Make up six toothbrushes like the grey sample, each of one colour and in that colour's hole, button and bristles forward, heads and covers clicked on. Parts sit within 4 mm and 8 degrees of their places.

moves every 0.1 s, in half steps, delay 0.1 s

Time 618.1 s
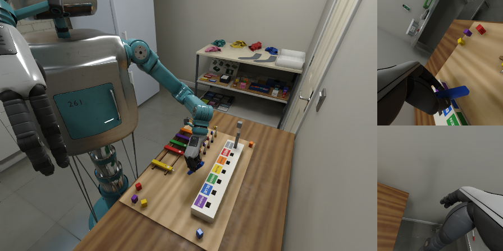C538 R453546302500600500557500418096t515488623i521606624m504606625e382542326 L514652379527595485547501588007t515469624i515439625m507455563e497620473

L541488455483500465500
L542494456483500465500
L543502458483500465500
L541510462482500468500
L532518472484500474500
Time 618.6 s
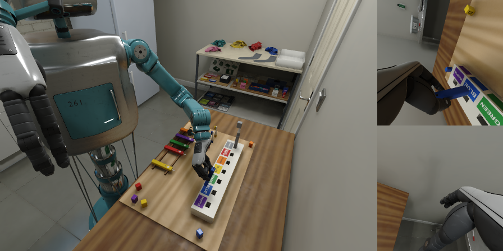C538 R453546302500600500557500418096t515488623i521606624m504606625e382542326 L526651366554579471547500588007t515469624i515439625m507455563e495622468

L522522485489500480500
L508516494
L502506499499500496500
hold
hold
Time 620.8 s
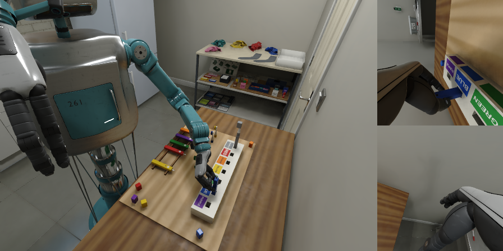C538 R453546302500600500557500418096t515488623i521606624m504606625e382542326 L530662364562570464549501587007t515469624i515439625m507455563e491625469

Lt500501500i500499500
Lt500501500i500499500
Lt500502500i500499500
Li500499500
hold
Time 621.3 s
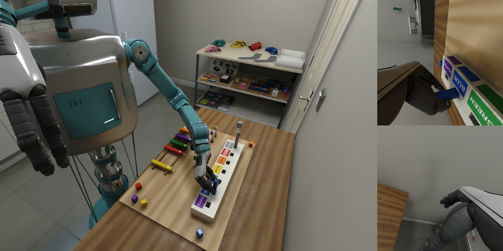C538 R453546302500600500557500418096t515488623i521606624m504606625e382542326 L530663364562570464549501587011t515471624i515436626m507455563e491625469

L491494502500496503500t500505500i500494500m500500502
L484486505499490508500m500502504
L472474507501482514500m500503505
L464464506501476520500m500501507
L463460496499472521500m500500506
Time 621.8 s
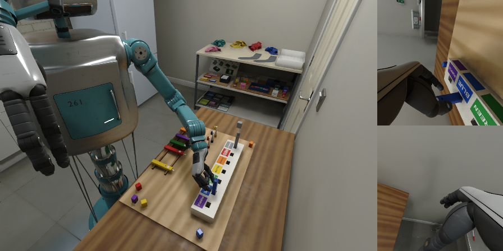C538 R453546302500600500557500418096t515488623i521606624m504606625e382542326 L524658366558576471538506592017t515476624i515430626m507458569e485629468

L466460483499470521500m500499505
L476464463499470521500
L485472448500472523500
L494482441500472523500
L499488437499472524500
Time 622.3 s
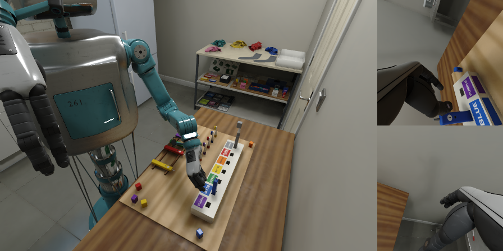C538 R453546302500600500557500418096t515488623i521606624m504606625e382542326 L518650357547587485511511599018t515476624i515430626m507457574e478633451

L505496435499472524500e506482424
L509500437499472521500e526472436
L510506438499470521500e530466441
L507510438497470522500e525464442
L506514439497472522500e522462444
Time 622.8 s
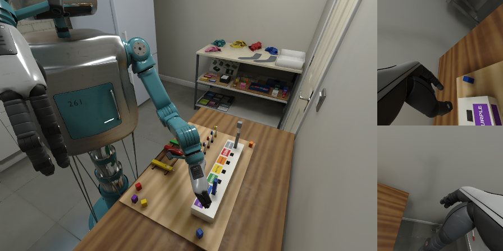C538 R453546302500600500557500418096t515488623i521606624m504606625e382542326 L519651340530595495482511598018t515476624i515430626m507457574e482625433

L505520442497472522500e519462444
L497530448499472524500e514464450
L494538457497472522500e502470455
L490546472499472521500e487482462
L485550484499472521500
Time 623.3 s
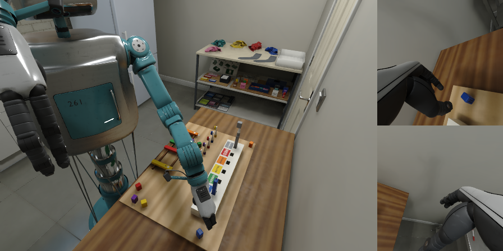C538 R453546302500600500557500418096t515488623i521606624m504606625e382542326 L517660328510599500455505589018t515476624i515430626m507457574e484617420

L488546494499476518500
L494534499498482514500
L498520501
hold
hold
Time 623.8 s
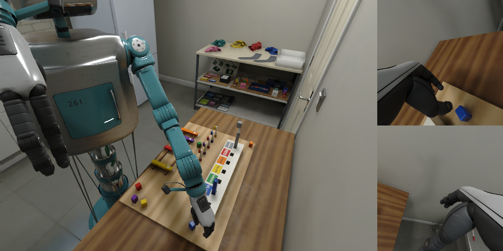C538 R453546302500600500557500418096t515488623i521606624m504606625e382542326 L515668327500600500444500583018t515476624i515430626m507457574e481617417

L500500500500500500500
L500500500
L493492508500496500500
L485482517500492500500e502516522
L468484533500488500500e507526541
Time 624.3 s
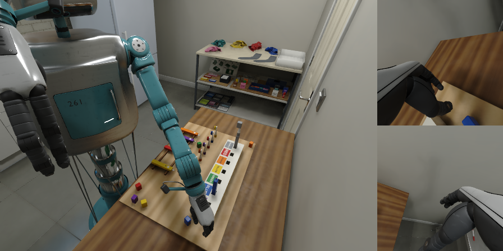C538 R453546302500600500557500418096t515488623i521606624m504606625e382542326 L514666329500600500441500581018t515476624i515430626m507457574e481619419

L453494547500484500500e508532555
L455510546500484500500e507526551
L469518532500488500500e508512532
L484516515e505504516
L494508505501498502500e502500503
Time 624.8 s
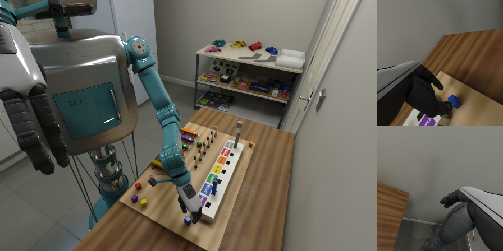C538 R453546302500600500557500418096t515488623i521606624m504606625e382542326 L505667338500600499433501574018t515476624i515430626m507457574e482624430

hold
hold
L501514502
L501530502499498498500t500498500i500504500
L498536501t500495500i500506500
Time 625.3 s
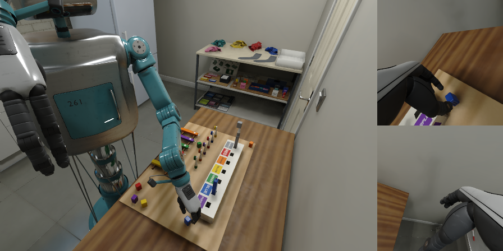C538 R453546302500600500557500418096t515488623i521606624m504606625e382542326 L505671338500600500432500573017t515476624i515431626m507457574e482624430

L500532500i500506500
L500520500t500496500i500506500
Lt500496500i500506500
Lt500499500
L500496500t501487496i502514495m500500499
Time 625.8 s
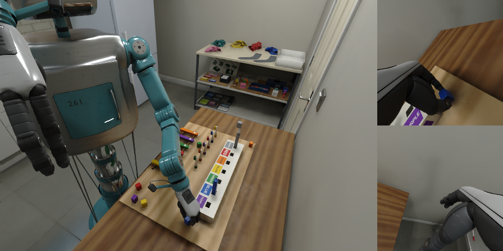C538 R453546302500600500557500418096t515488623i521606624m504606625e382542326 L505675338500600499432501573009t515472625i515438626m507457574e481625430

L501480504t503473489i505527487m500500497
L503456510500498500500t505462482i508536479
L509436534500494500500i507534481m500500497
L518426558502492499500i507535480m500500497
L522432579503492500500m500500497
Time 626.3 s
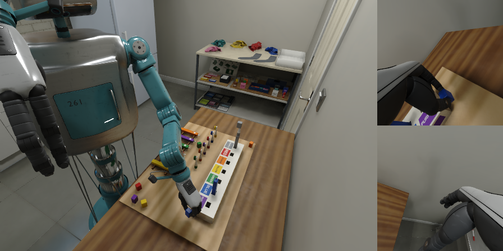C538 R453546302500600500557500418096t515488623i521606624m504606625e382542326 L507663345501600500429501571006t515470624i516440625m507456570e484625435

L527444591501492502500t505463482m500500497
L527458598501492502500e532500582
L530466602500492500500t505463483m500500497
L532472605500490500500
L532478608503490500500m500500497
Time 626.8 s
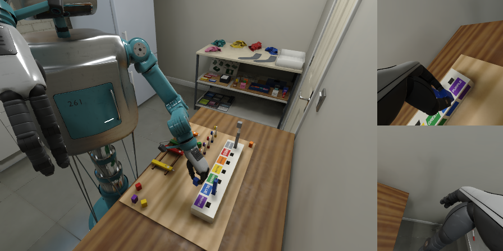C538 R453546302500600500557500418096t515488623i521606624m504606625e382542326 L514651371501600499424501565006t515470624i516440625m507456566e491625457

L532482608503492500500
L530486609501492502500
L529490607500492500500t505463482m500499499
L531494606500492500500
L532498608500490500500
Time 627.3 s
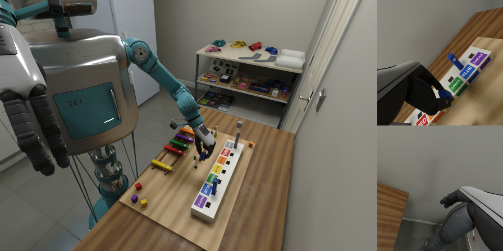C538 R453546302500600500557500418096t515488623i521606624m504606625e382542326 L522648396501600499420501560007t515470624i516440625m507456563e493621479

L532502608503490500500
L531504606503492500500
L531506606500492500500
L530510609500492500500
L530514609502490499500
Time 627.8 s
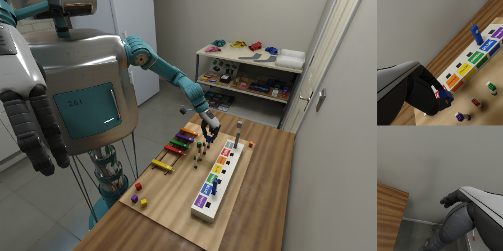C538 R453546302500600500557500418096t515488623i521606624m504606625e382542326 L531649427500600499415500553007t515470624i516440625m507455563e484609509

L531518606502490499500
L530522602502492499500
L523522581502494499500
L516522556503494500500
L510514528
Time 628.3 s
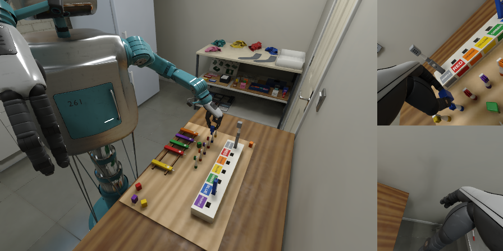C538 R453546302500600500557500418096t515488623i521606624m504606625e382542326 L538654449501600500412501547007t515470624i516440625m507455563e472605518

hold
hold
hold
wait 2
L500502500499500506500
L500504500500500510500
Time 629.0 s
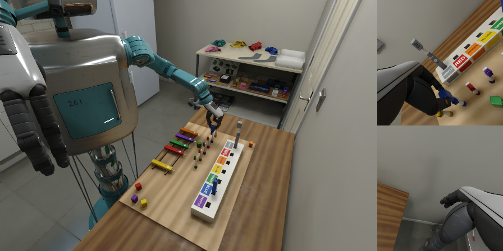C538 R453546302500600500557500418096t515488623i521606624m504606625e382542326 L538655451500600501412500547007t515470624i516440625m507455563e471604519

L502508499
L502510499
L500512500
L498512501
L500512500
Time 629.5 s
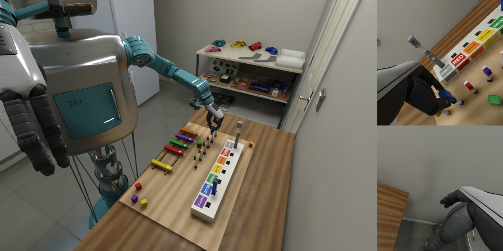C538 R453546302500600500557500418096t515488623i521606624m504606625e382542326 L538657451496600501412496547007t515470624i516440625m507455563e473604519

hold
hold
hold
L500512500t506461480i508537479
L500524500t506459479i508538478
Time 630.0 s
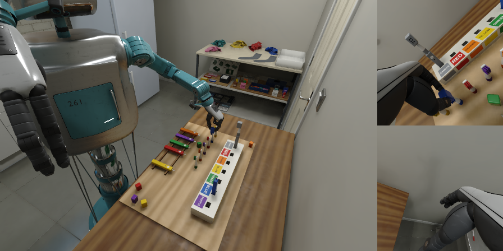C538 R453546302500600500557500418096t515488623i521606624m504606625e382542326 L538659451496600501412496547007t515470624i516440625m507455563e472605518

L498530501i509538477
L497530500
L497528500
L497526502
L500522503
